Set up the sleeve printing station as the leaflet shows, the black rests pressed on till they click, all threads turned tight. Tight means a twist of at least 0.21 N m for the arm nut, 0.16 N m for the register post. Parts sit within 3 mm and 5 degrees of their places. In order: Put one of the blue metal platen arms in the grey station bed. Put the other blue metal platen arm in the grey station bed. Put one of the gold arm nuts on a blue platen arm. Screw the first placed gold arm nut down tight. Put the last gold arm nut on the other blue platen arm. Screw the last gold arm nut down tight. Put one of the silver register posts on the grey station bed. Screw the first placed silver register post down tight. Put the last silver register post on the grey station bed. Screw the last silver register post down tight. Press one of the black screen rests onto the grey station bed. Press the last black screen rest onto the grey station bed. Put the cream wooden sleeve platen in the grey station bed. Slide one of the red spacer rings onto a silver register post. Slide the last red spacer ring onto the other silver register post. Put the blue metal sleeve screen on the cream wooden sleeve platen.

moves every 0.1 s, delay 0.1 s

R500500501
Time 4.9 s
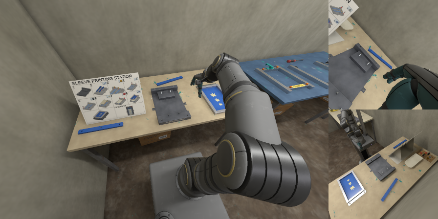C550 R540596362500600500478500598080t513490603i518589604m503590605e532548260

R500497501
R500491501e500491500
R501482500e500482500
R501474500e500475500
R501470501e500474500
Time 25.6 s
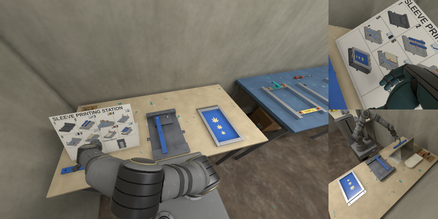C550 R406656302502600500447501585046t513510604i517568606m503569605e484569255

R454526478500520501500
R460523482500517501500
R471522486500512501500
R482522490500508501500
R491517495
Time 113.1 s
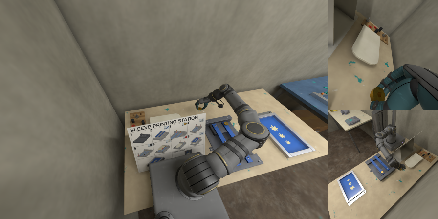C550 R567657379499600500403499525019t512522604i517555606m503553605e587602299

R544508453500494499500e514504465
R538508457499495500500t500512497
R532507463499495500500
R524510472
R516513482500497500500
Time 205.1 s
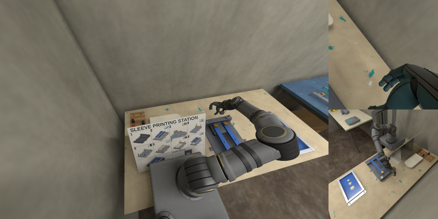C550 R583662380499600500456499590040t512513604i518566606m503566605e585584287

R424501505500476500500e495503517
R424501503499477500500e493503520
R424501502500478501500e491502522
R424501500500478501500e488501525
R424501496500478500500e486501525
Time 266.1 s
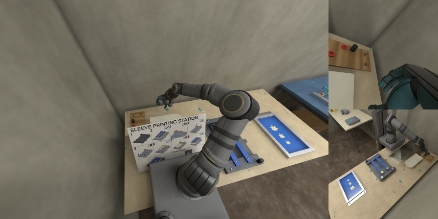C550 R491646377501600500415501552036t513515604i518563605m503563605e554566307

R427526489500497500500
R427527488501497500500
R431526489501497501500
R436524490501497501500
R445521491500497500500
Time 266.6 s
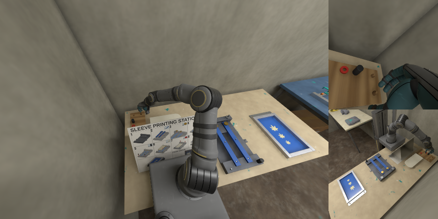C550 R458658373501600500412501548036t513515604i518563605m503563605e532570318

R454519492
R468520495501498500500
R481520497
R492514498
hold
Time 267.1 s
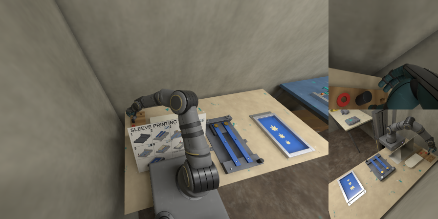C550 R438669369501600500411501545036t513515604i518563605m503563605e515578322

R500501500
hold
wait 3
R501499499
R502499499
hold
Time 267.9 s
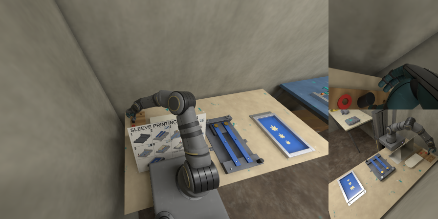C550 R438670369500600500411500545036t513515604i518563605m503563605e515579322

hold
hold
R500504499
R500509498499500501500
R500516499
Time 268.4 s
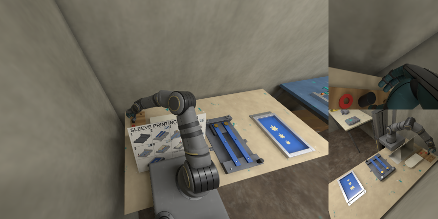C550 R438670369500600500411500545036t513515604i518563605m503563605e515578322

R501520500
R501518500
R501512500
hold
hold
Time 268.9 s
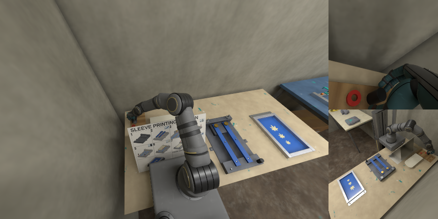C550 R438678369500600500411500545036t513515604i518563605m503563605e514583324

hold
Rt500503500i500497500m500498500
Rt500505500i500495500m500496500
Ri500495500
Rt500504500i500495500m500496501
Rt500504500i500495500m500496501
Rt500504500i500495500m500496500
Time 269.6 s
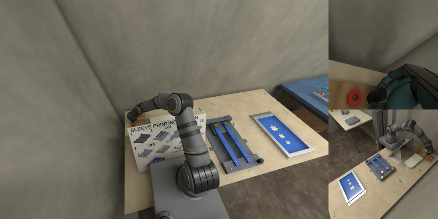C550 R438678369500600500411500545026t513520604i518557605m503559605e513583324

Rt500504500i500495500m500494500
Rt500504500i500495500m500494500
Rt500499500i500499500m500495500
Rm500494500
Rm500494500
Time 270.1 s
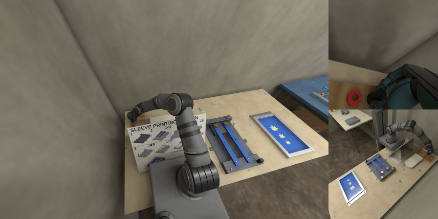C550 R438678369500600500411500545018t513522605i518553606m503551606e513583324

Rm500494500
Rt500506499i500496499m500500499
Rt500510498i499495498m500500498
hold
Ri499495499m501498499
